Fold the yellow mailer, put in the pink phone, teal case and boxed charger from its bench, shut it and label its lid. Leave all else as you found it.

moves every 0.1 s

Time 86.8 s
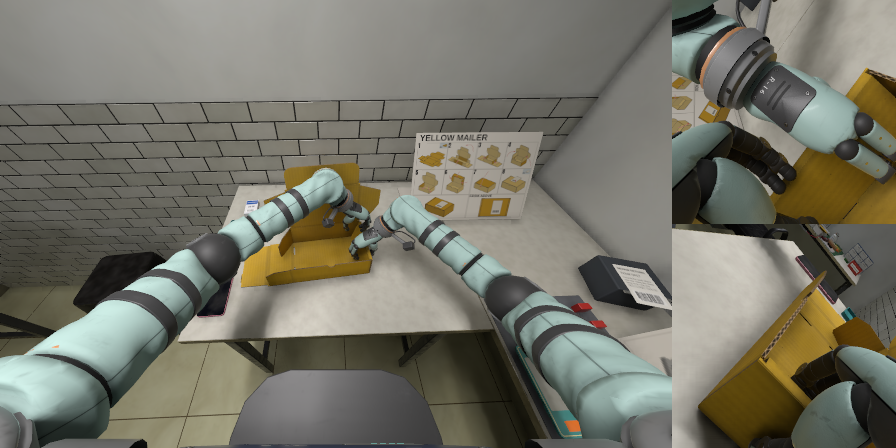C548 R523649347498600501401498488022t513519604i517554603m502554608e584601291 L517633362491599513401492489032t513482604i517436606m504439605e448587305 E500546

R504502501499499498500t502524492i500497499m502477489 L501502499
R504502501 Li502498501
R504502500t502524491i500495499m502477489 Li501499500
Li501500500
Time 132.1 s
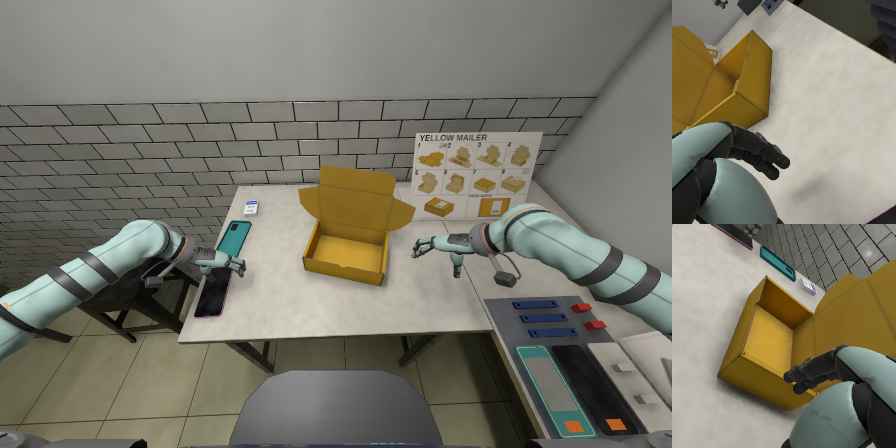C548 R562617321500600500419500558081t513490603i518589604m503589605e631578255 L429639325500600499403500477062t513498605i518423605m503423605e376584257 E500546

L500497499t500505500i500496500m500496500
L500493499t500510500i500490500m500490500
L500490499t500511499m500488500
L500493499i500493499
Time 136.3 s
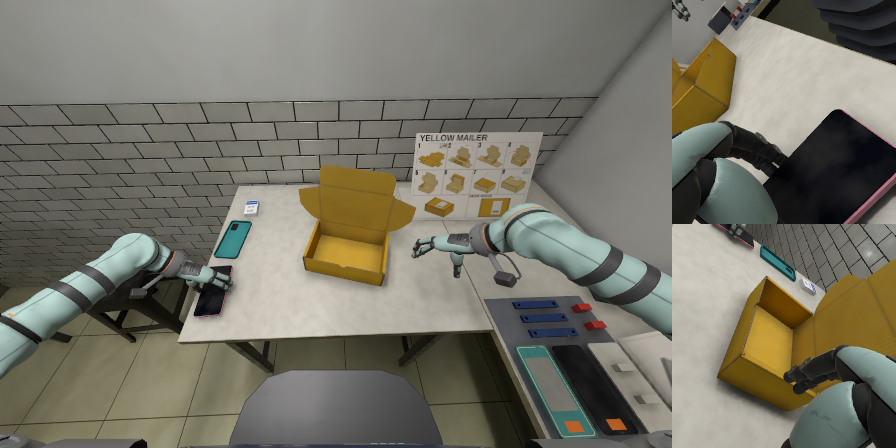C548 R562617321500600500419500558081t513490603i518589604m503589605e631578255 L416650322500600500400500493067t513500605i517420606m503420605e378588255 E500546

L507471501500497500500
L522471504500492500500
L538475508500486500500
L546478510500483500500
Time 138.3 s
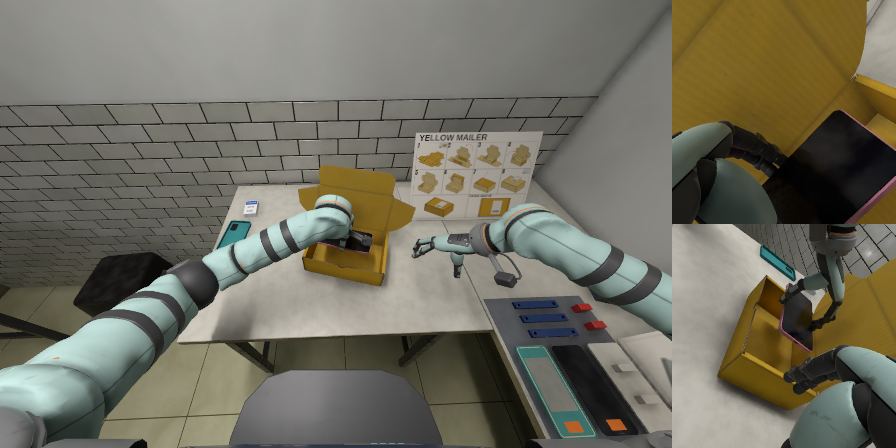C548 R561618320500600500419500558081t513490603i518589604m503589605e630578255 L511628349500600500476499403067t512500604i517421606m503420605e436597297 E500546

L507501502
hold
hold
hold
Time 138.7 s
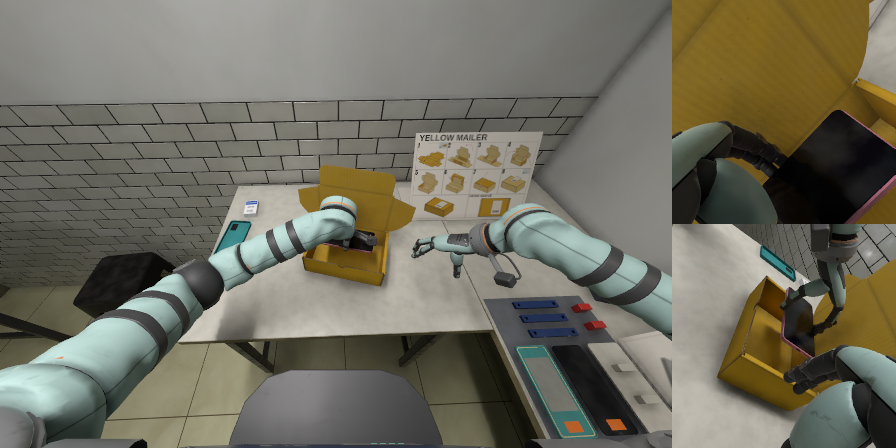C548 R561617320500600500418500558081t513490603i518589604m503589605e631578255 L512628349500600500477500403067t512500604i517421606m503420605e439598297 E500546

hold
L499499499
hold
hold
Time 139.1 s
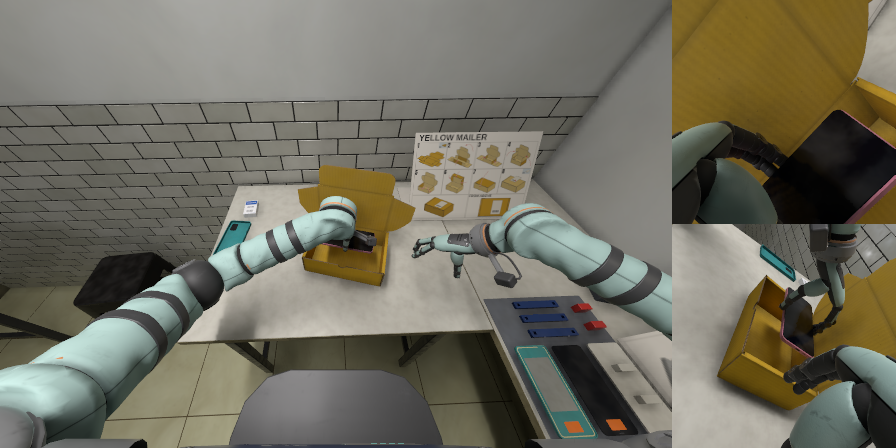C548 R561617320500600500419500558081t513490603i518589604m503589605e630578255 L511628349500600500477500403067t512500604i517421606m503420605e438598297 E500546

L498498499
hold
hold
L498518499
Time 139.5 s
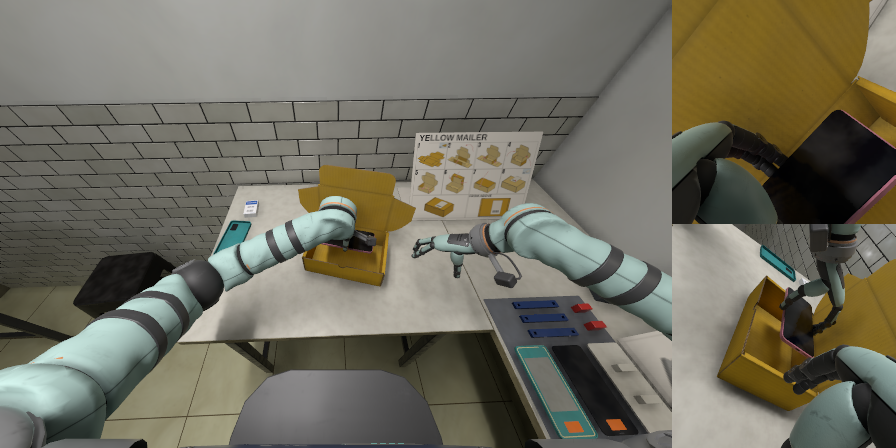C548 R561617320500600500419500558081t513490603i518589604m503589605e630578255 L512629350500600500477500403067t512500604i517421606m503420605e438598297 E500546

L498539499
L498544499
L499541499
L499530499e502505496
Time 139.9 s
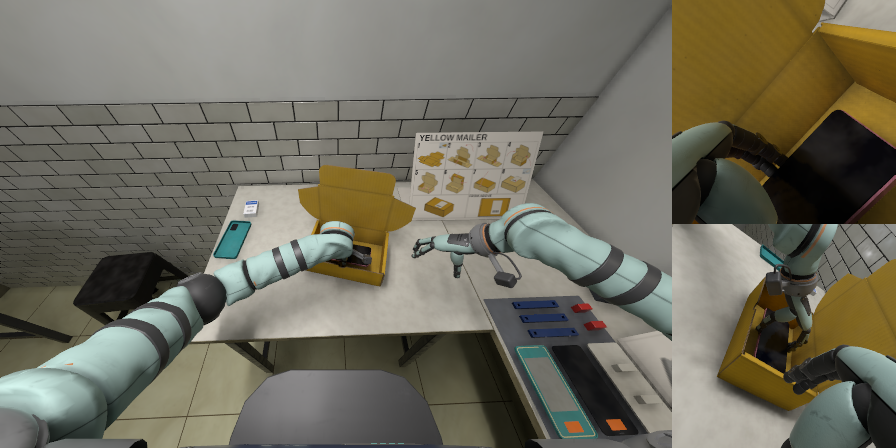C548 R561617320500600500419500558081t513490603i518589604m503589605e630578255 L511649350500600500477500403067t512500604i517421606m503420605e439603293 E500546

L499518499
L499508499
hold
hold
hold
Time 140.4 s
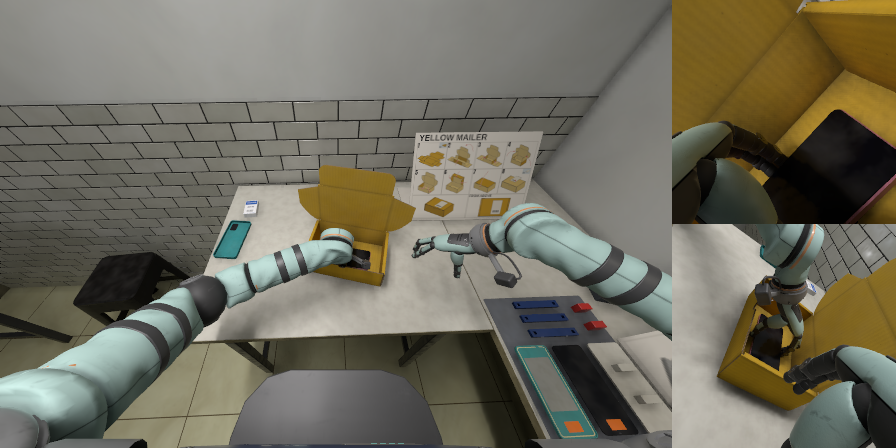C548 R561617321500600500419500558081t513490603i518589604m503589605e630578255 L511652350500600500477500403067t512500604i517421605m503420605e439604292 E500546

Lt501484500i500510500m500505500
Lt500495500i500503500m500502500
Lt500501500i500499500m500499500
Lt500501500i500499500m500499500
Lt500501500i500498500m500498500
Lt500502500i500498500m500497500
Lt500506500i500496500m500494500
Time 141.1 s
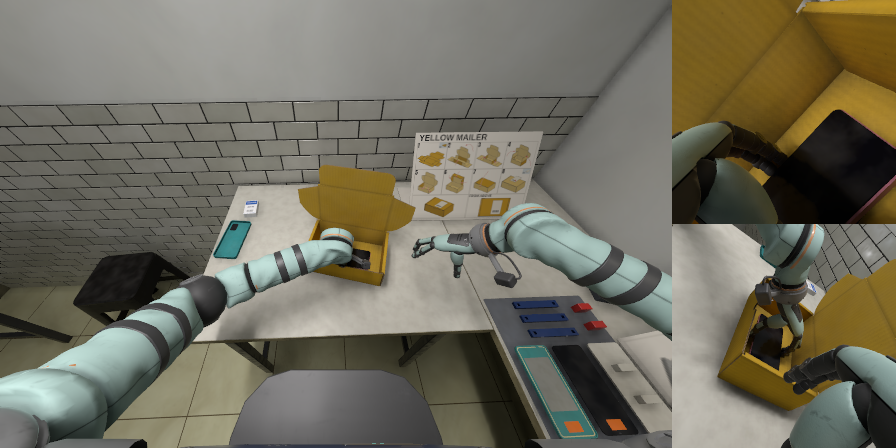C548 R561617320500600500419500558081t513490603i518589604m503589605e630578255 L511652350500600500477500403072t512503604i517418605m503418605e439604292 E500546

Lt500508499i500494499m500492500
Li500495499m500494500
hold
Li500498500
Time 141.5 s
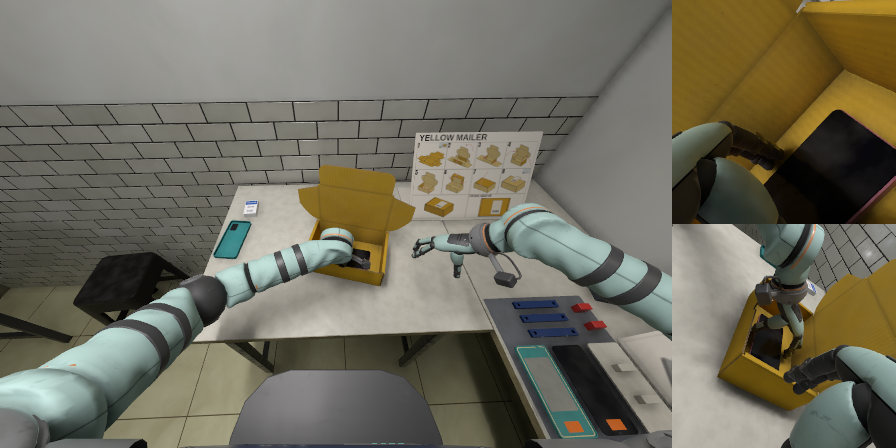C548 R561617320500600500419500558081t513490603i518589604m503589605e630578255 L511652350500600500477500403081t512510603i518411604m503410605e439604292 E500546

hold
hold
hold
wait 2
L499495499
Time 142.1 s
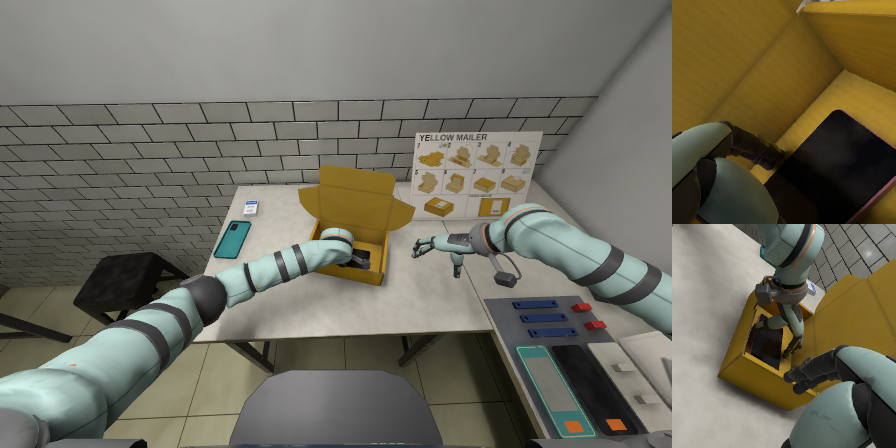C548 R561617320500600500419500558081t513490603i518589604m503589605e630578255 L511652350500600500477500403081t512511603i518412605m503410605e439604292 E500546

L499478499
L499460499
L499452499
L497452498500501499500e496486511
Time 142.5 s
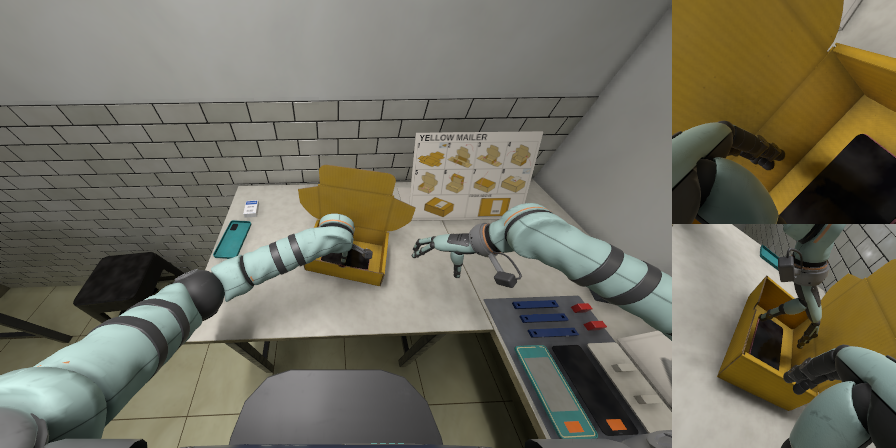C548 R561617320500600500419500558081t513490603i518589604m503589605e630578255 L511638350500600500477500403081t512511603i518412605m503410605e438601295 E500546

L486461496499504499500
L473472494499508499500
L462481493499511498500
L454488491499513498500
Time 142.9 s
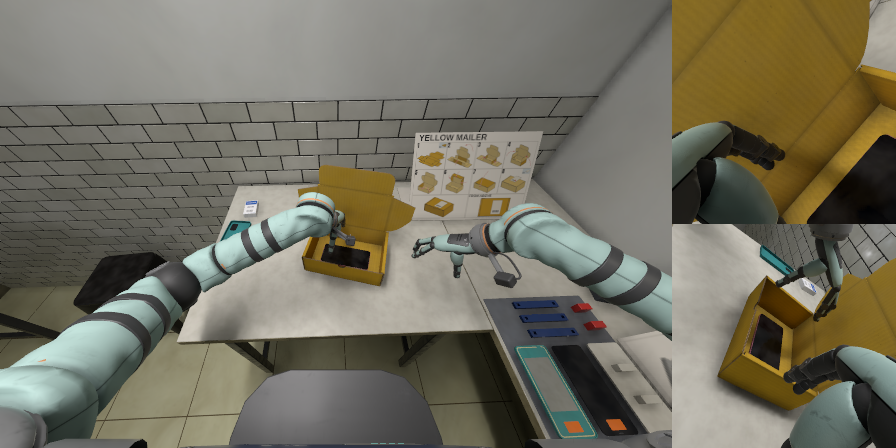C548 R561617320500600500419500558081t513490603i518589604m503589605e630578255 L501625348502600500466500406081t512511603i518412605m503410605e425597295 E500546

L450493490499515498500
L449496490498515498500
L449498491498516497500
L449500492498516497500
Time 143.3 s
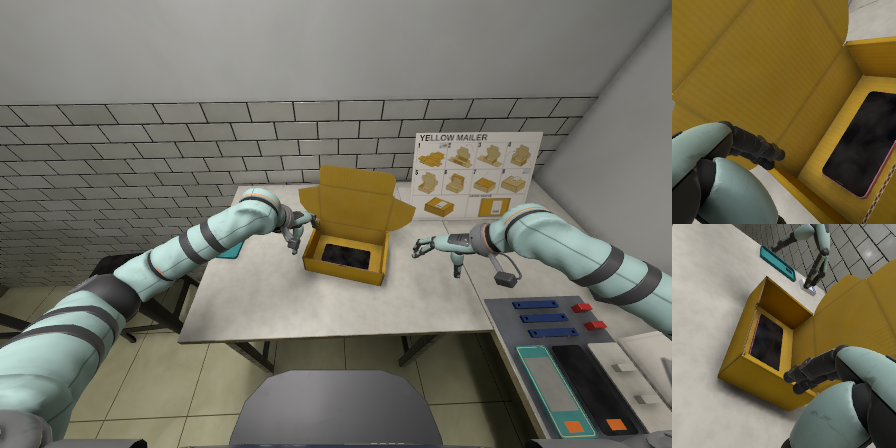C548 R562617321500600500418500558081t513490603i518589604m503589605e631578255 L480623344505600497445501416081t512511603i518412605m503410605e403593287 E500546

L449502493497516498500
L449504494497517498500
L450507495497517497500
L451509496498516498500e482494480
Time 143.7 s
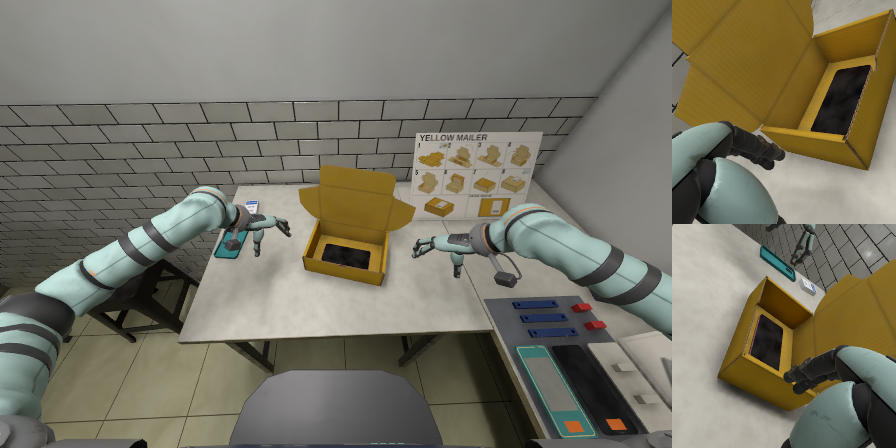C548 R562617321500600500419500558081t513490603i518589604m503589605e631578255 L458625342508599492426500433081t512511603i518412605m503410605e388587276 E500546

L451510496498516499500e488497484
L452511496497517499500
L452512497497517498500
L453513497497516499500
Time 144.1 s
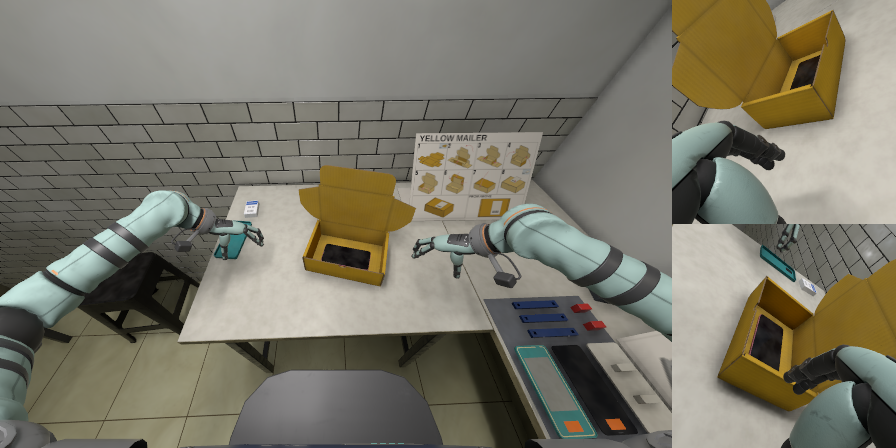C548 R562618321500600500419500558081t513490603i518589604m503589605e631578255 L436631340508599486412500453081t512511603i518412605m503410605e384586271 E500546

L453513497498515499500
L452513498498515500500
L452512498498514500500
L456510497498513500500
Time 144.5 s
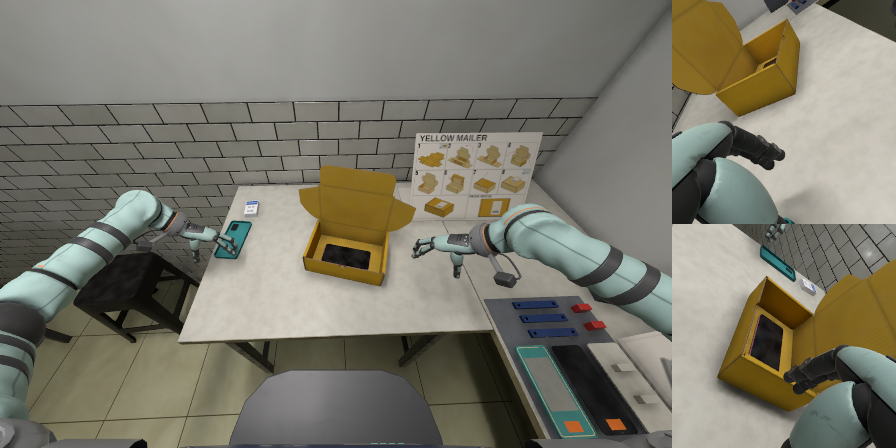C548 R562618321500600500419500558081t513490603i518589604m503589605e631578255 L415637340506598481404501474081t512511603i518412605m503410605e385585273 E500546

L474506498498508501500
L492501499
hold
hold
